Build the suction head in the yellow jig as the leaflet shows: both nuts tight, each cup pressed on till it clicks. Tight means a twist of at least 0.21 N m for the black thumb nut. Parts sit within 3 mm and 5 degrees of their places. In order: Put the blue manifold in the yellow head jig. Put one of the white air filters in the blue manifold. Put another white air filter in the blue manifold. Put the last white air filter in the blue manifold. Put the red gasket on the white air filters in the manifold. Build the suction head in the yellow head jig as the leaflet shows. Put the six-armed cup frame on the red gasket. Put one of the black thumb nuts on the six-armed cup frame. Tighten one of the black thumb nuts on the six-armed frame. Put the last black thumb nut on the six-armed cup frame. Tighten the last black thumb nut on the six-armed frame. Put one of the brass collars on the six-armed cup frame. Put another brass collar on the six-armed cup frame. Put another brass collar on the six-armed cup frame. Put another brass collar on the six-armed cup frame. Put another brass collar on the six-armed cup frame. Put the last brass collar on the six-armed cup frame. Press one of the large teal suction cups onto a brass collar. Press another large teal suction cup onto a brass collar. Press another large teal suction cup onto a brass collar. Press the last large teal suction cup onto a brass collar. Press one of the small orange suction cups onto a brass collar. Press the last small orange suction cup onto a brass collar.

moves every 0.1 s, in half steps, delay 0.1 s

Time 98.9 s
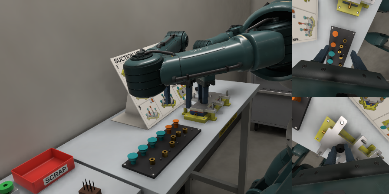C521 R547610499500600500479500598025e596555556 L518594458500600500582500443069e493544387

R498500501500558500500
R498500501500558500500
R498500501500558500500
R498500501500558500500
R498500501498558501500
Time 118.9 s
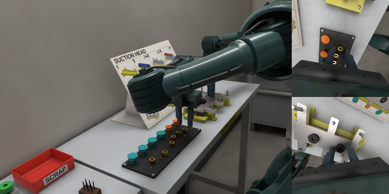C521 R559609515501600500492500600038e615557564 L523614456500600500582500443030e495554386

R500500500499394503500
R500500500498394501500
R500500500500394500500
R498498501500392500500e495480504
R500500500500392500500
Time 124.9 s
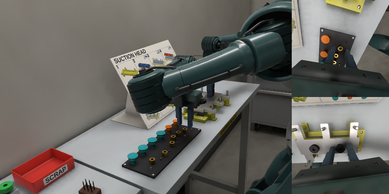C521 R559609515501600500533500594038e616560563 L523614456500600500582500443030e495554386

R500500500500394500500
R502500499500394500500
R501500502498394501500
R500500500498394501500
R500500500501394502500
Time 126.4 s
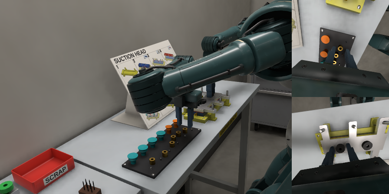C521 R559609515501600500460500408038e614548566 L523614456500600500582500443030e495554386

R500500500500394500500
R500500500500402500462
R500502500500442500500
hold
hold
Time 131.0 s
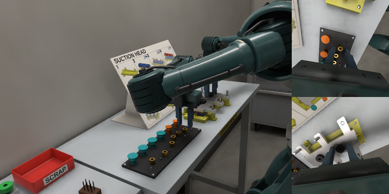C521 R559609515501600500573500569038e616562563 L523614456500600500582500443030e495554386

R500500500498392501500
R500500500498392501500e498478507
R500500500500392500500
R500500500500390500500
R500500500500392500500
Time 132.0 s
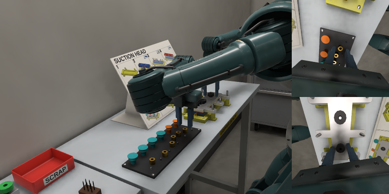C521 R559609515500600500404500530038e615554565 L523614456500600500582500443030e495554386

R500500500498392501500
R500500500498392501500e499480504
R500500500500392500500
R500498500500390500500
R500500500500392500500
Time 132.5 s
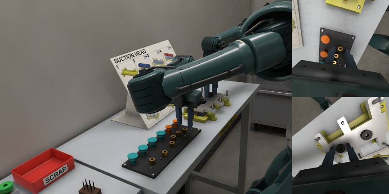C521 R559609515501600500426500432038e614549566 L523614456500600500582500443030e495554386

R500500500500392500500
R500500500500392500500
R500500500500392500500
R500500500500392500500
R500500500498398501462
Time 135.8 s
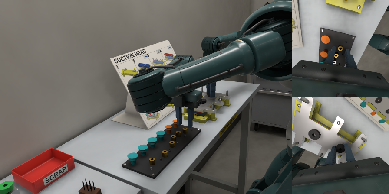C521 R559609515500600500490500599026e615557564 L523614456500600500582500443030e495554386

R500500500500554500500
R500500500499554498500
R500500500499554498500
R500500500500554500500
R500500500500556500500
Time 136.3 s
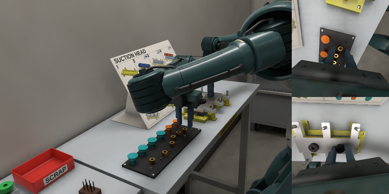C521 R559609515501600500541500591026e616559563 L523614456500600500582500443030e495554386

R500500500500554500500
R500500500500554500500
R500500500500554500500
R500500500500554500500
R500500500500556500500
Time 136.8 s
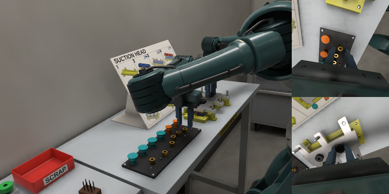C521 R559610515500600500581500559026e616562563 L523614456500600500582500443030e495554386

R500500500500554500500
R500500500500540500500
R500500500500498500500
hold
hold
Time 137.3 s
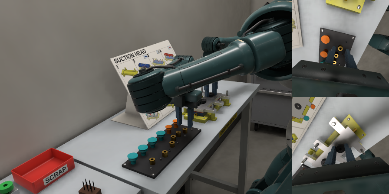C521 R559610515500600500593500537027e617564562 L523614456500600500582500443030e495554386

hold
hold
R500500500500514500500
R500500500500528500500
R500500500500524500500
hold
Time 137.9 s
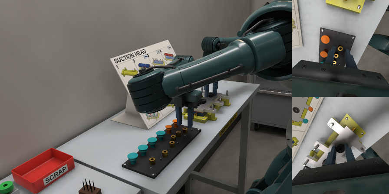C521 R559610515500600500596500526027e617564562 L523614456500600500582500443030e495554386

hold
R500500500500518500500
R500500500500536500500
R500500500500542500500
R500500500500540500500
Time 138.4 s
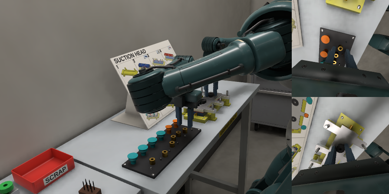C521 R559610515500600500600500508027e617565561 L523614456500600500582500443030e495554386

R500500500500524500500
hold
hold
R500500500500516500500
R500500500500528500500
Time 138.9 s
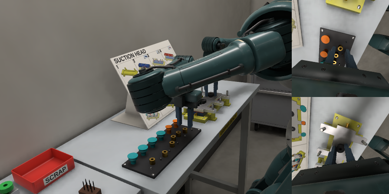C521 R559609515500600500600500492026e617566561 L523614456500600500582500443030e495554386

R500500500500520500500
hold
hold
R500500500500502500516 L500510500
L500518500
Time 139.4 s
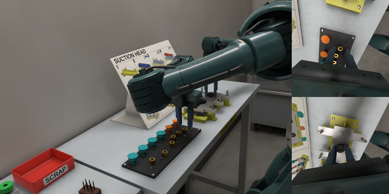C521 R559609515500600500598500480026e617567561 L523614456500600500582500443030e495554386

L500522500
L500520500
L500512500
hold
hold
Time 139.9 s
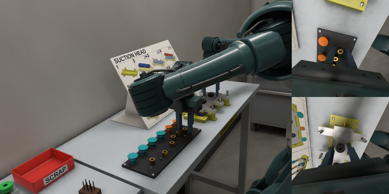C521 R559609515500600500598500480041e617567561 L523619456500600500582500443030e496556386

L500500500499500498482
hold
L500500500500500500500
hold
hold
L500500500500500500495
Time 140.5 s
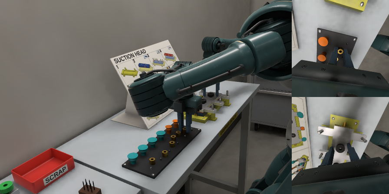C521 R559610515500600500598500480041e617567561 L523619456500600500582500443016e496556386

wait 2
R504486505 L500484500
R509472514 L500464500
R524464536 L500438500
R540464556 L503418503
R551466571 L511420517
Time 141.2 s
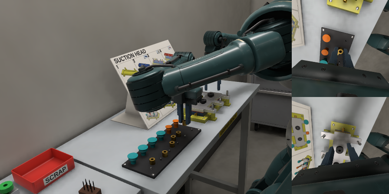C521 R563603521500600500598500480041e621564563 L523608456500600500582500443016e495553386

R557468579 L517436536
R558474583 L525464563
R559480585 L533486586e500496606
R561486584 L539496594e508498610
R561490584 L539500594e517502605
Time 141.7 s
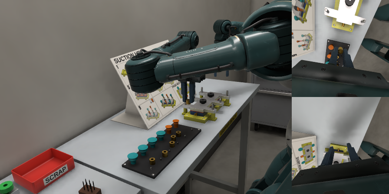C521 R578596543500600499598500480041e646553567 L530597472500600500582499443016e493548404

R558492583 L538500593e523500598
R554496578 L538500593
R541498560 L537500595
R526500537 L537500595
R512500517 L537500595
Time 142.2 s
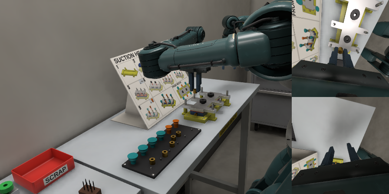C521 R592594563500600499598500480041e666543563 L541596498500600499582499443016e500548432

R504500505 L539500594
L539500594
L536500593
L531506580
L525512563
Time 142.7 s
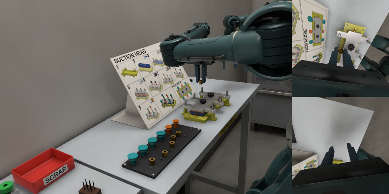C521 R593594564500600500598500480041e668542563 L551597524500600499582499443016e517546455

L513522536
L502528512
L497520503
hold
hold
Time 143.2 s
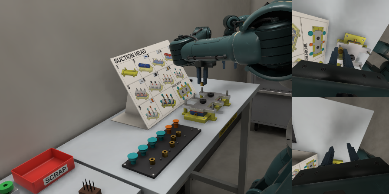C521 R593594564500600500598500480041e668542563 L553602531500600500582500443016e525548461

hold
L499502498500500500490
L500506500
L500508500500498500500
L500510500
L500512500
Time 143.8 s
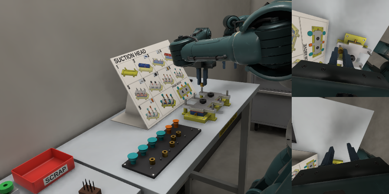C521 R593594564500600500598500480041e668542563 L553603531500600500582500443016e525549461

L500512500
L500514500
L500500500
hold
hold
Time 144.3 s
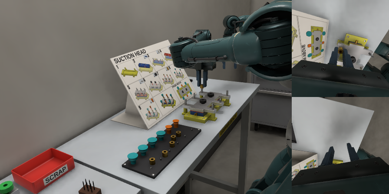C521 R593595564500600500598500480041e668542563 L553604531500600500583500444016e525549461

L500500500
hold
hold
L500498500
L500492500
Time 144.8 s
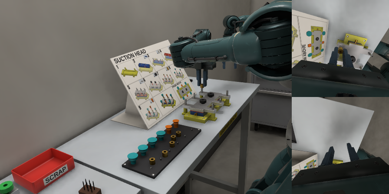C521 R593594564500600500598500480041e668542563 L553604531500600500583500443016e525549461

L500486500
L500488500
hold
hold
hold
L500504500
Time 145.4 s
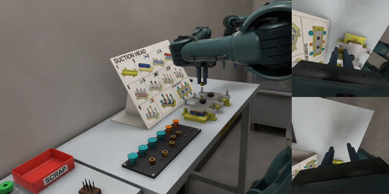C521 R593594564500600500598500480041e668542563 L553602531500600500583500444016e525548461

L500506500
L500508500
L500510500
L500512500
L500510500
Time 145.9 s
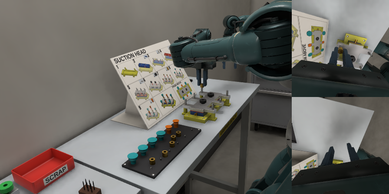C521 R593594564500600500598500480041e668542563 L553604531500600500582500443016e525549461

L500512500
L499512498
L500510500
L502512499
L502512499
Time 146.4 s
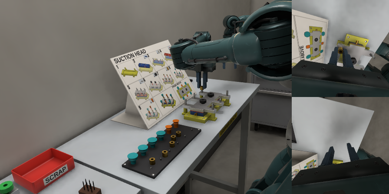C521 R593594564500600500598500480041e668542563 L553607531500600500583500444016e525551461

L499510498
L499510498
L502510499
L502508499
hold
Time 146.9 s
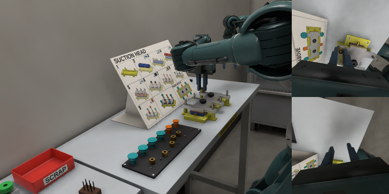C521 R593594564500600500598500480041e668542563 L553610531500600500583500444016e525552461

hold
L500500500
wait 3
L500500500500500500515
L500500500500500500514
hold
hold
L500494500
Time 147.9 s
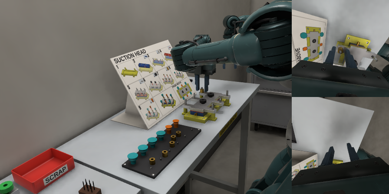C521 R593594564500600500598500480041e668542563 L553610531500600500582500443030e526552461

L499482498
L496470489500500500496
L487468471
L478474451
L466482429
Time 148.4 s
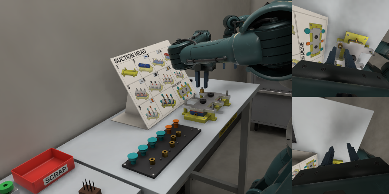C521 R593594564500600500598500480041e668542563 L552604528500600500582500443026e522550459

L460490413
L458496407
L455498406e440500418
L455500406
L458502407
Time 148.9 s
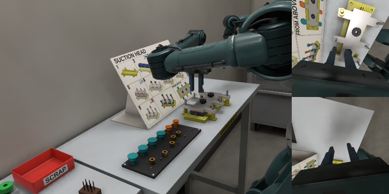C521 R593594564500600499598500480041e668542563 L541601505500600501582501443026e505552439

L458504407
L457506405
L457510405497498499500
L458516407
L458522409
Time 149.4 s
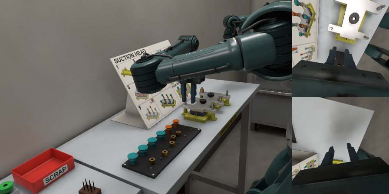C521 R593594564500600499598500480041e668542563 L530602479500600501583500444026e495553412

L458526409
L460530414e505492396
L464530426
L474522448
L487514471
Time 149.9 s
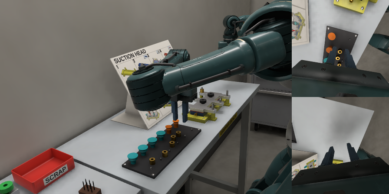C521 R593594564500600500598500480041e668542563 L519609455501600500583500444026e495552383

L493508488
hold
L500500500
hold
L501504502
L501518502
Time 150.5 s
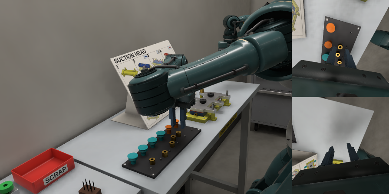C521 R593594564500600500598500480041e668542563 L517611451501600500583499444026e496552379

L500530500
L500532500
L500528500
hold
hold
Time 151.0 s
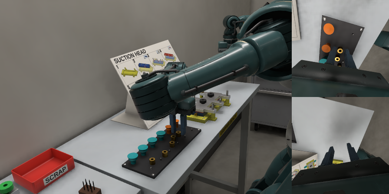C521 R593594564500600500598500480041e668542563 L517618451501600500583499444026e497555379

L500500500501500502486
L500500500
hold
hold
hold
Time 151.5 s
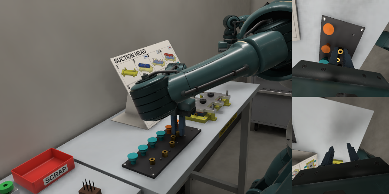C521 R593594564500600500598500480041e668542563 L517619451500600500583500444016e497555379

L500500500500500500495
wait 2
L500482500
L500462500
L500432500
L505412502
L519418517
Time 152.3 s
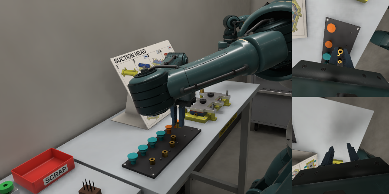C521 R593594564500600500598500480041e668542563 L517610451500600500583500444016e496552379

L536440536
L555468557e485492586
L567490572e491500610
L573500578
L576502579
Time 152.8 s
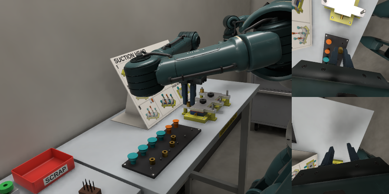C521 R593594564500600500598500480041e668542563 L530596465500600499583500444016e493548397

L576500579
L576500579
L575500577
L575500577
L573500578
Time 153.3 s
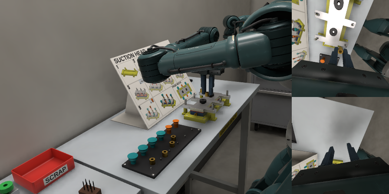C521 R593594564500600500598500480041e668542563 L551596487500600499583500444016e500550429

L573500578
L575500577
L572500576
L563504568
L551510554
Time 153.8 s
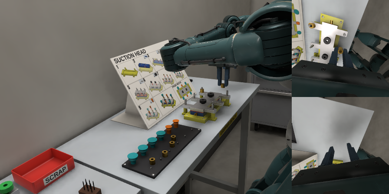C521 R593594564500600500598500480041e668542563 L572597508500600499583500444016e517550454

L529520532e532502524
L509528514e511506507
L499520503
L500506500
hold
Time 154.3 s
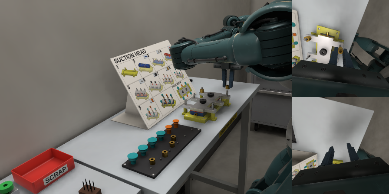C521 R593594564500600500598500480041e668542563 L577601514500600500583500444016e525551461

hold
L500502500500500500490
L500504500
L497508499
L497510499
L500510500
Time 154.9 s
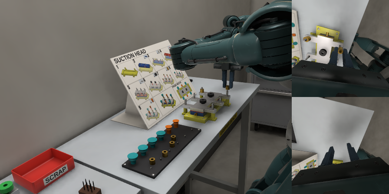C521 R593594564500600500598500480041e668542563 L577602514500600500583500444015e525551460

L500510500
L500510500
L500512500499500498500
L500512500
L500510500
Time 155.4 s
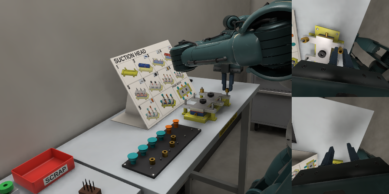C521 R593594564500600500598500480041e668542563 L577605514500600500583500444015e525553460

L500510500
L500512500
L500512500
L500510500
L500508500
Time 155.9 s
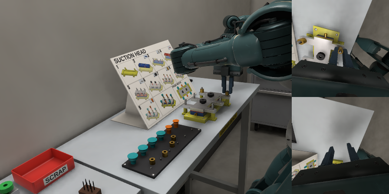C521 R593594564500600500598500480041e668542563 L577608514501600500583499444015e525555460

hold
hold
L500502500500500500514
hold
hold
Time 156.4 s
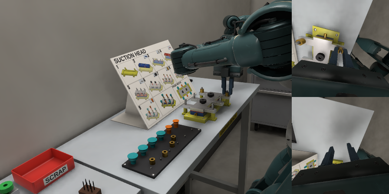C521 R593594564500600500598500480041e668542563 L577609514500600500583499444021e525555460

hold
L500498500
L499484498
L497472497
L486468484500502500500
